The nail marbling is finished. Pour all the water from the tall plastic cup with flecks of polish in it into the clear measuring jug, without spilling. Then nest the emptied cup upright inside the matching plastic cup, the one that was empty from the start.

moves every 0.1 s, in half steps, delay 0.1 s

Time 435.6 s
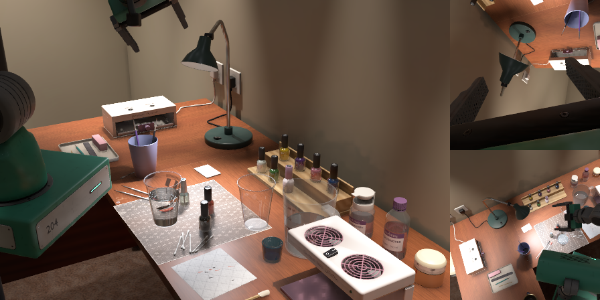C524 R462564554520568571409540486110e367509491

hold
R502504500500498498500
R502508498499494494500
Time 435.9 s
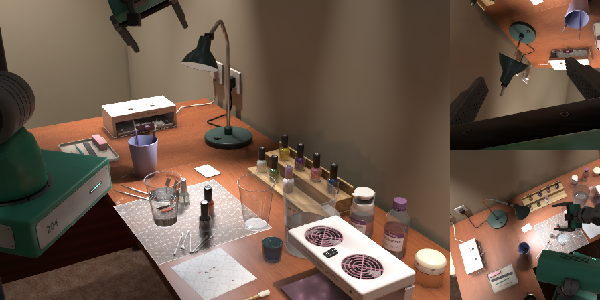C524 R462564554520568571410540486110e367509491

R505518495499486486500
R509528492500478478500
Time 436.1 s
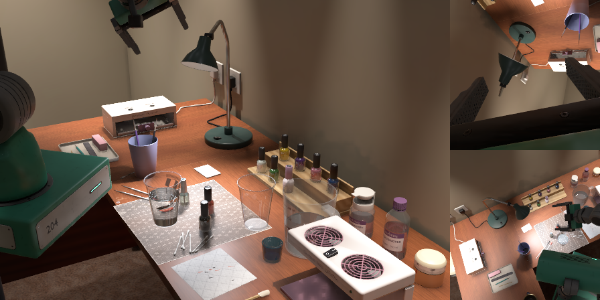C524 R462566554520568571411543483110e367509491

R513540491498470470500
R514546489497464464500
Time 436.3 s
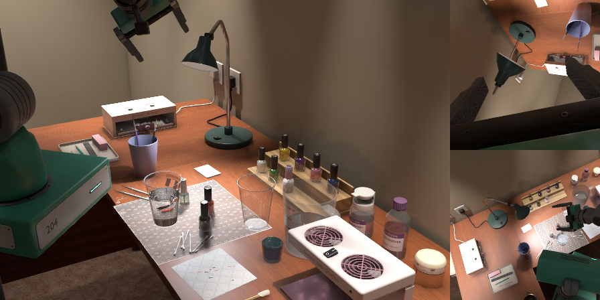C524 R463569553519566573418551475110e369509492

R514550487496462462500
R514550487498462462500
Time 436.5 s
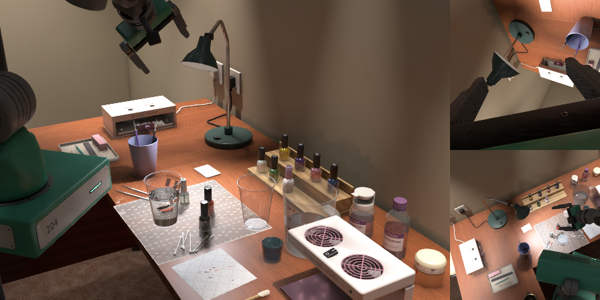C524 R465574552518564574430561464110e372508492

R514552487496462462500
R512552487496462462500
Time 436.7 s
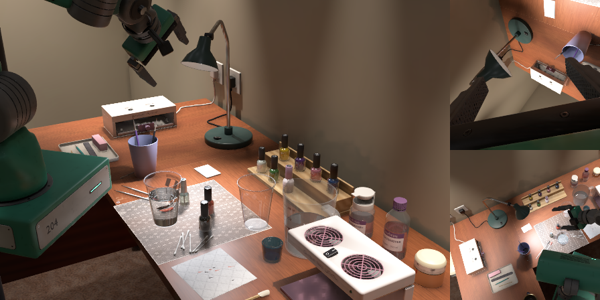C524 R466580550516562576445570455110e376508492

R509552486496462460500
R509552486498462460500
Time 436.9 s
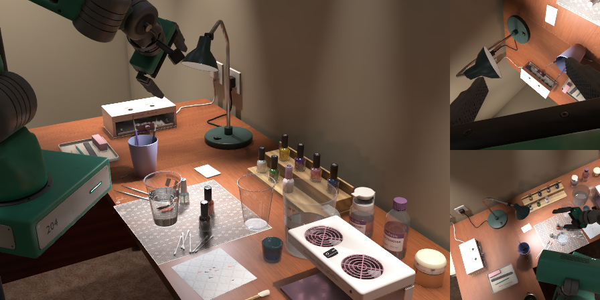C524 R468585549514561578462576447110e382508492

R509552486496462460500
R507552486496462462500
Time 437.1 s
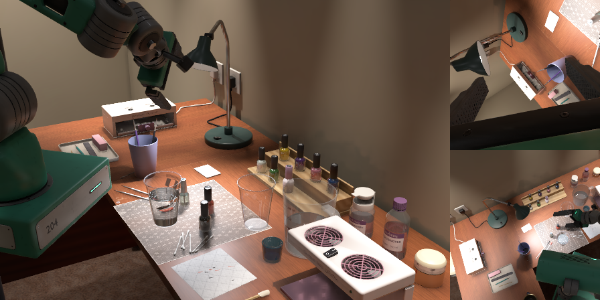C524 R469591547512560579482580443110e387508491

R505552485496462462500
R503554485496462462500
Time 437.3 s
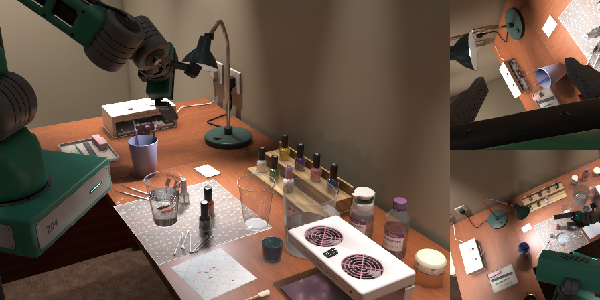C524 R469596546509559580501580440110e393508489

R503554485496462460500
R501554484496462460500
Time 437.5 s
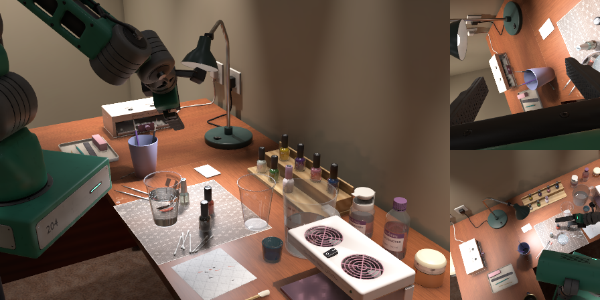C524 R470600545507559580516579441110e399510488

R501554484496462460500
R499554484496462462500
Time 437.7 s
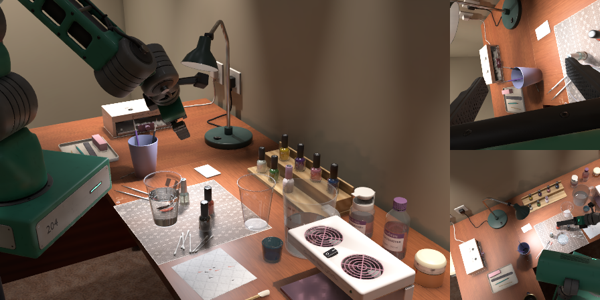C524 R470606543504559580536574443110e404511486

R497554484496462462500
R494552483496462462500
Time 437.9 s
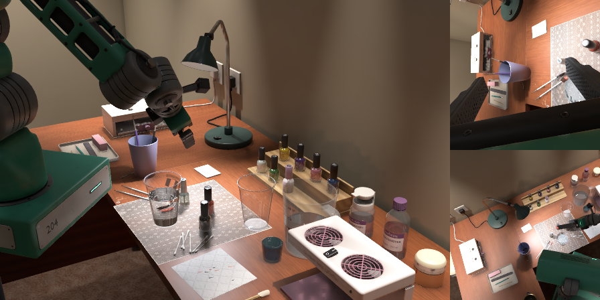C524 R470613541500560580557565451110e409513485

R493554483496460460500
R493554483496462460500
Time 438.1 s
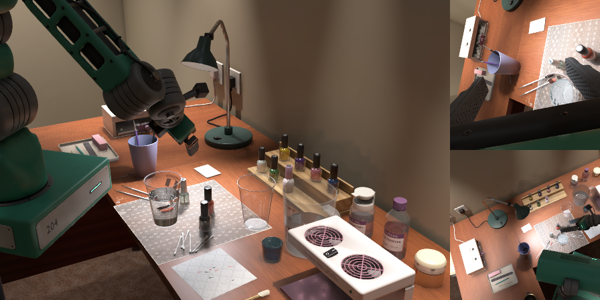C524 R469619539497561579573556460110e413515484

R488552482496462462500
R484552481496462462500
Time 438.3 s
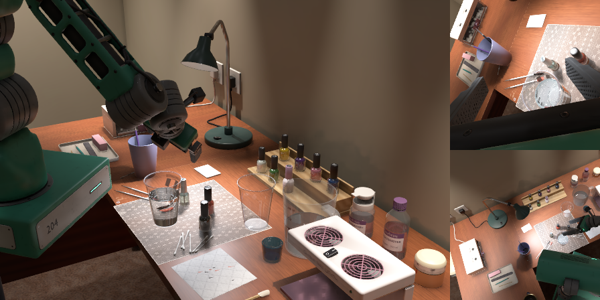C524 R468625538495562578585544470110e416517483

R482552481496462460500
R480550484496462460500
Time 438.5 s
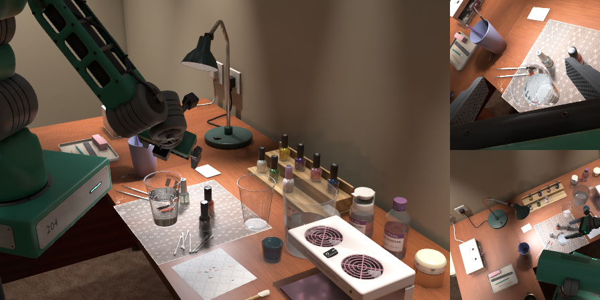C524 R467629536493563577592534480110e418519482

R478546484495464464500
R479540486496468468500
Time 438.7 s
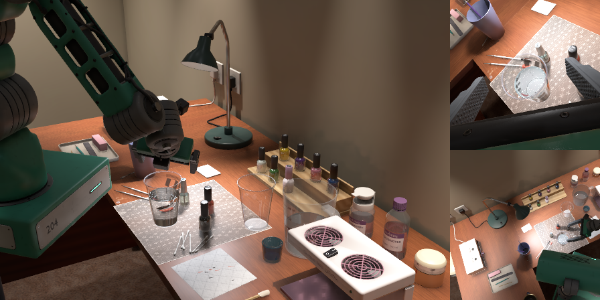C524 R464635534492565575598517496110e419521481

R481530487497476474500
R486520493499484484500
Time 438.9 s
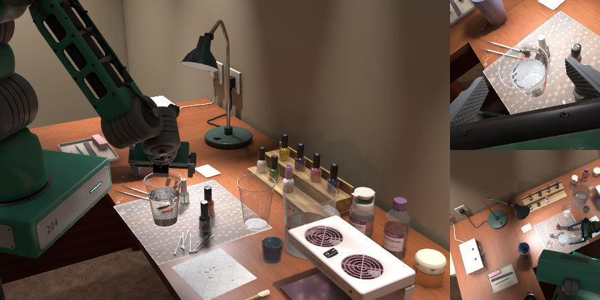C524 R462640532491567574600506507110e419522481

R493510495498492490500
hold
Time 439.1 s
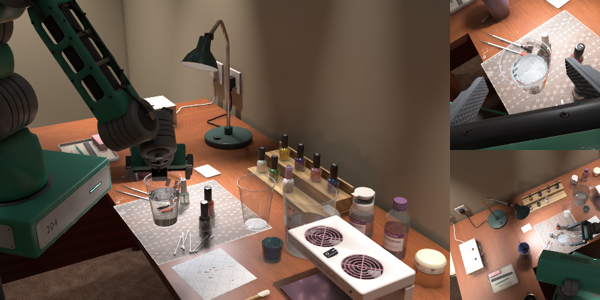C524 R460641532491568573599501512110e419523481

hold
hold
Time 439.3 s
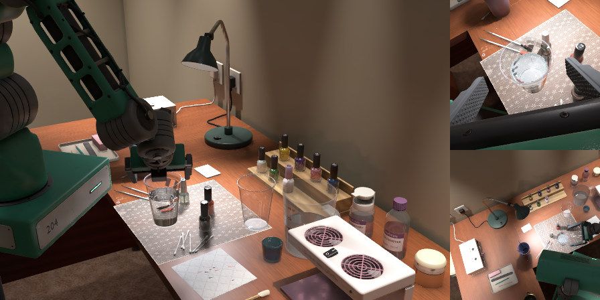C524 R460641532491568572599500512110e418523481

R502502502
R499508506
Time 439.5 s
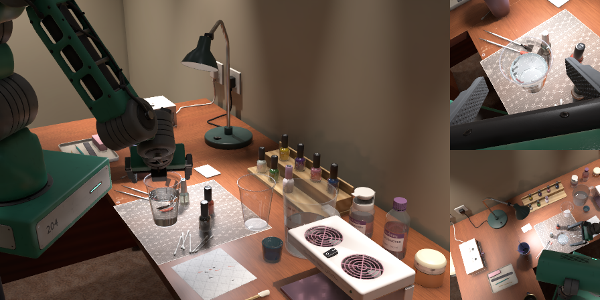C524 R460641532491568572599500512110e418523481

R498516513
R498528521
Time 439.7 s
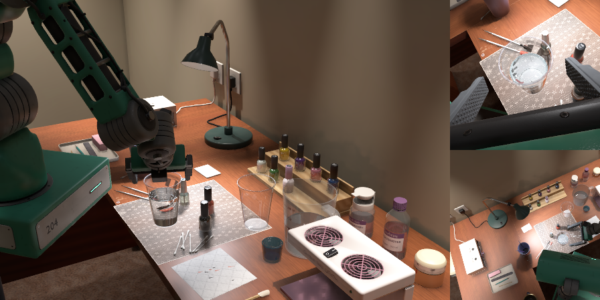C524 R460643532491569572599500512110e419523481

R498540529500500500496
R496546529
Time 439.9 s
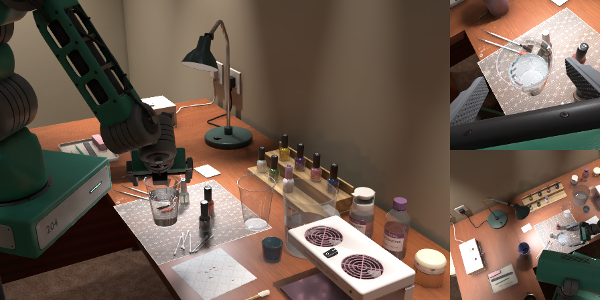C524 R460646535491568572599500512110e421524482

R497546527
R496544523
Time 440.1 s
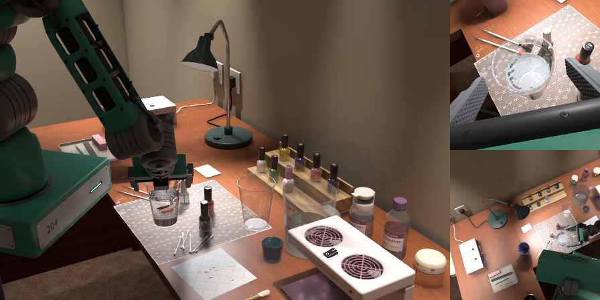C524 R460651538491568572599500512107e424527482

R500538518500500500496
R498528513
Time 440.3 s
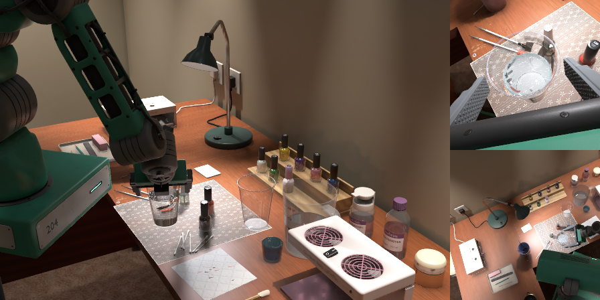C524 R460656541491568572599500513102e428530483

R499516506500500498496
hold
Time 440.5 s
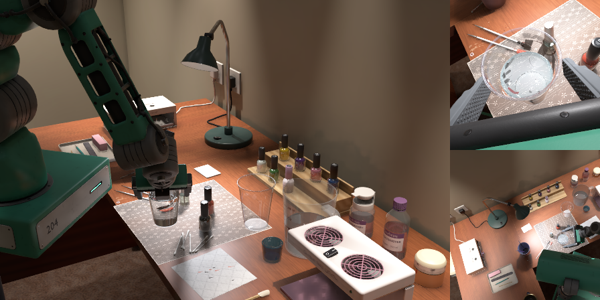C524 R460658542490568572599500513098e430532483

R500502500500502500496
hold
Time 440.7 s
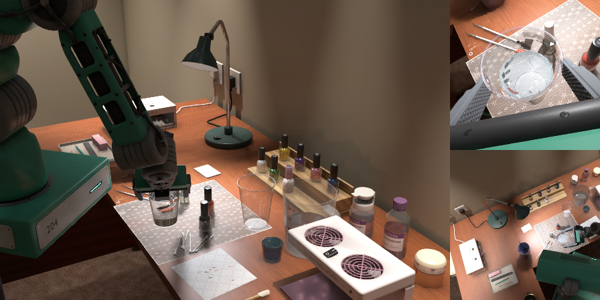C524 R459659542491568572599500513094e431532483

R500500500500500500496
hold
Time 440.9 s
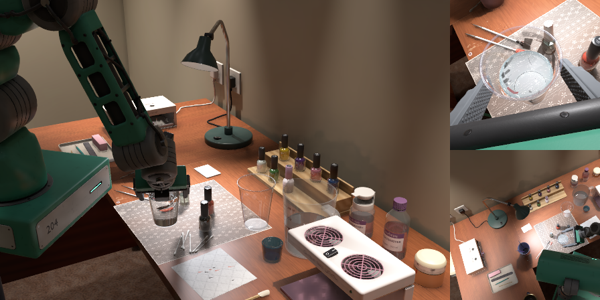C524 R460659542491568572599500512090e431532483

R500500500500500500496
hold
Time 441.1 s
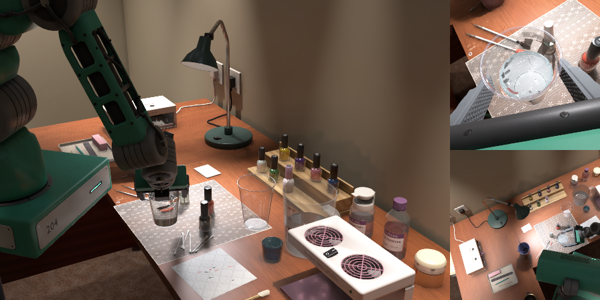C524 R460659542491568572599500512086e431532483

R500500500500500500496
hold
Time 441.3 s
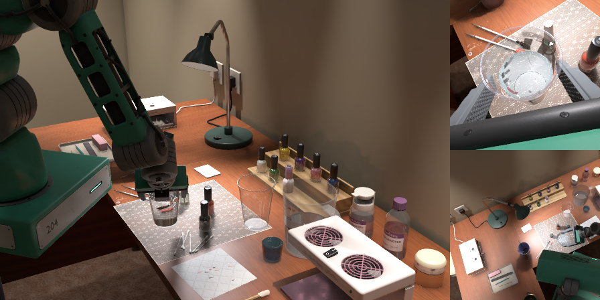C524 R460659542491568572599500512082e431532483

R500500500500500500496
hold
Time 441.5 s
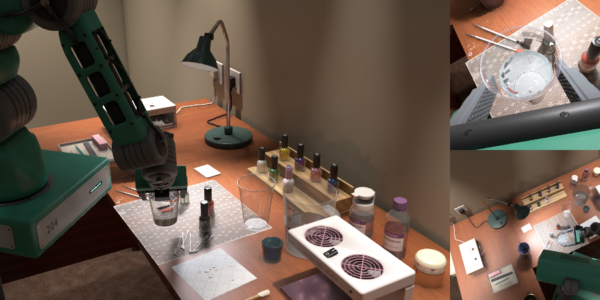C524 R460659542491568572599500512080e431532483

R500500500500500500496
hold
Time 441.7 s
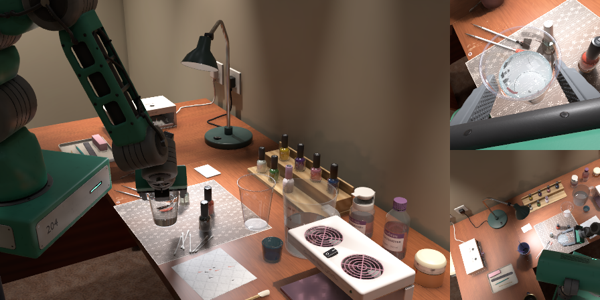C524 R460659542491568572599500512079e431532483

R498500500500500500496
hold
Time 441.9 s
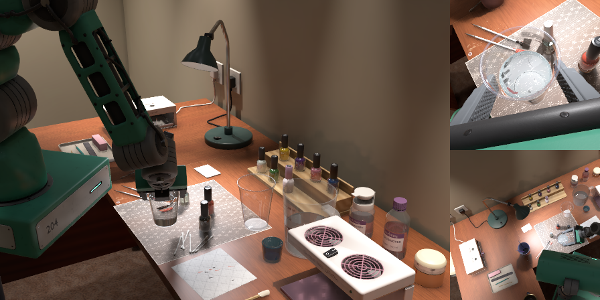C524 R460659542491568572599500512078e431532483

hold
hold
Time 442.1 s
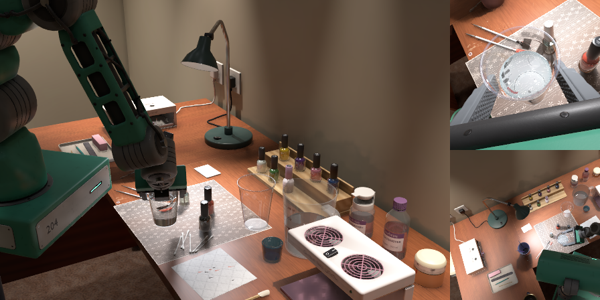C524 R459659542491568572599500512078e431532483

R500492500
R500480500
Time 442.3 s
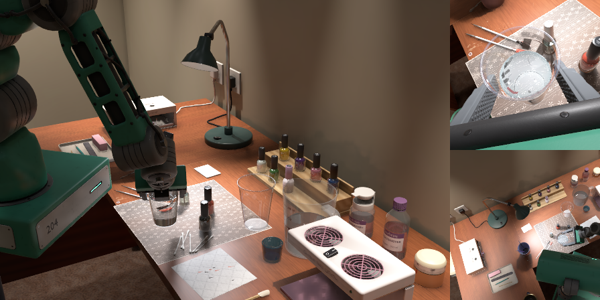C524 R459659542491568572599500512078e431532483

R502462500500500500496
R506446501
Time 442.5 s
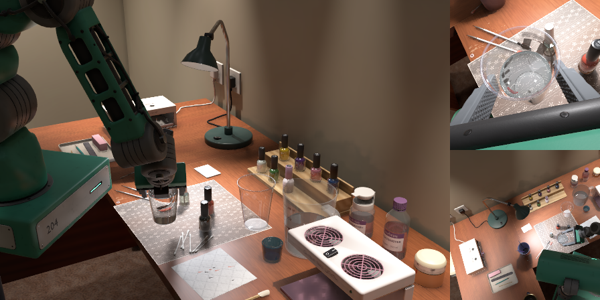C524 R459656542491569572599500512078e429531484

R515426501500508500500
R521414502500516500500
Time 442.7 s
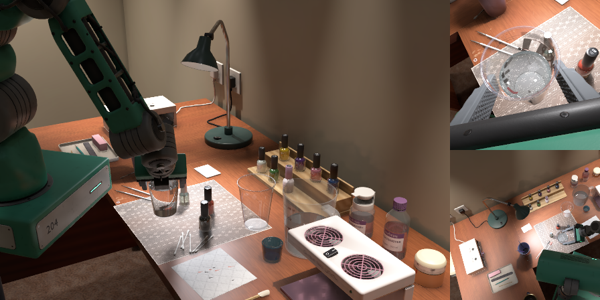C524 R460650542492569572599500511078e426528484

R527418503502526500500
R533428504502532500500
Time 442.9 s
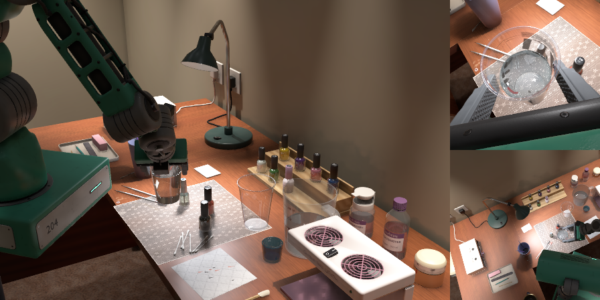C524 R463641542498569572600500504077e418522485

R542438504502536502500
R546446505502536500500
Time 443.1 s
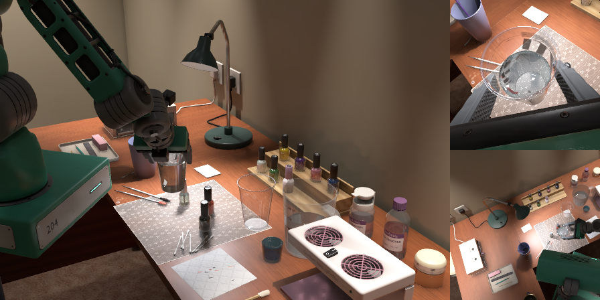C524 R466635542505569572600500494077e411518487

R550452504502538500500
R552458504500536500500
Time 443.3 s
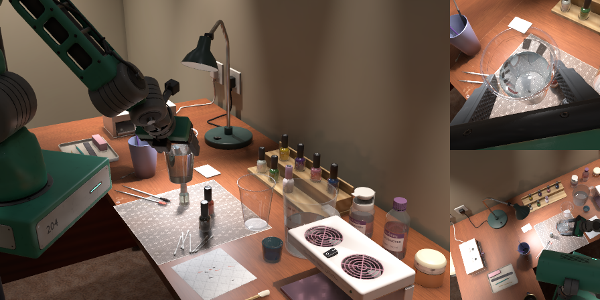C524 R470630543514569571598500480077e405516488

R556464503500536500500
R558468503500536500500
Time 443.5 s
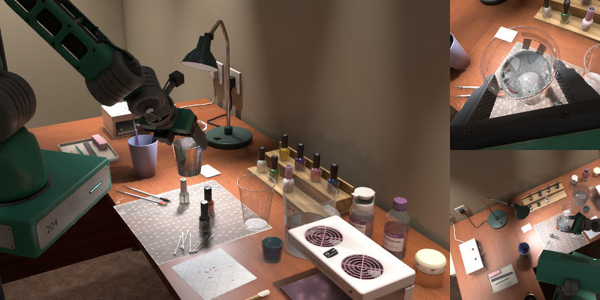C524 R477624544526569568593500464077e400514489

R558472503500538500500
R558476503500538498500
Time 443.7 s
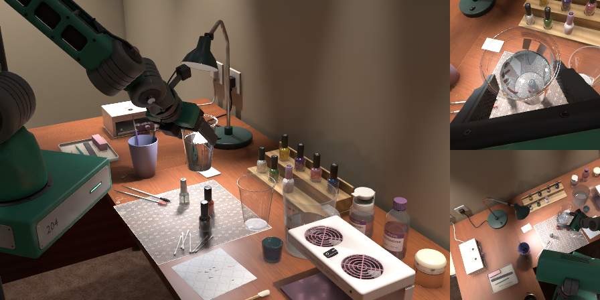C524 R483621544534569564588501452077e397513490

R560482502502538498500
R559486500502536500500
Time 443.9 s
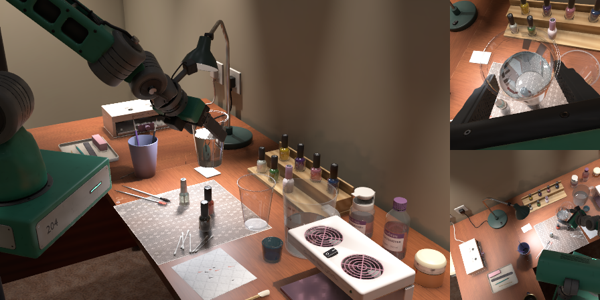C524 R490619544543569558580500440077e394513490

R559488500500536500500
R561488500500538498500
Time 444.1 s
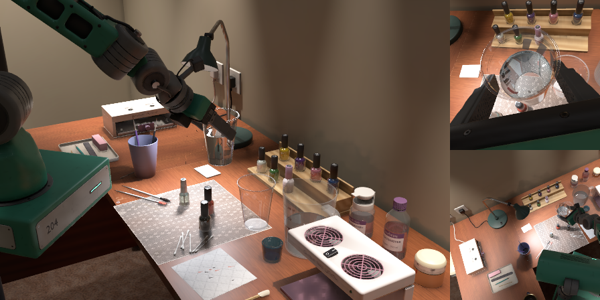C524 R496618544550569552572501430077e394512490

R560492502500538498500
R559496500500538500500
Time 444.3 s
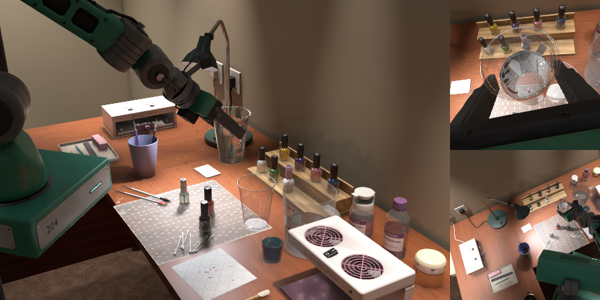C524 R502617544558569545561500421077e394512491

R559500500500538500500
R559500500500536498500
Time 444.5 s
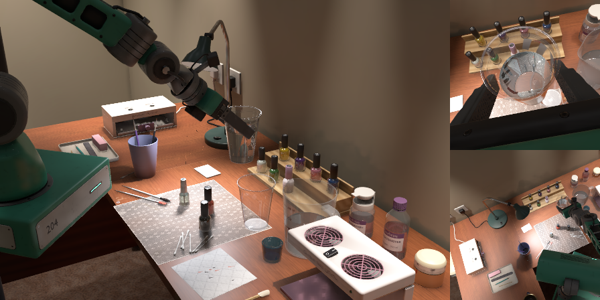C524 R507617545562569539553500415077e397512492

R557502501500536498500
R557504499500538500500
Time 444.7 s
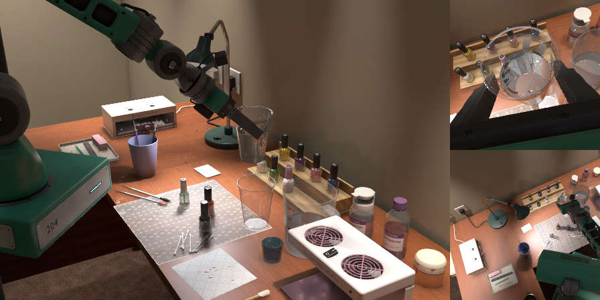C524 R515617545567569528538500407077e401513495

R557508499500538500500
R555510499500536498500
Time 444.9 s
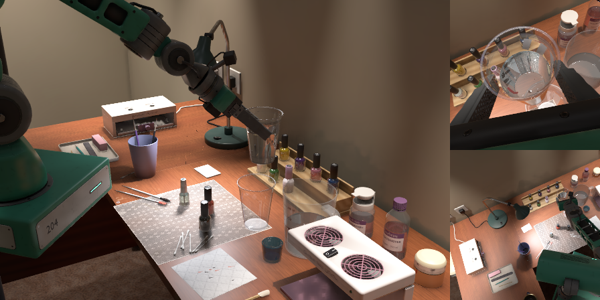C524 R521618545570569518524501403077e406514498

R551512500498536498500
R549512498498534500500
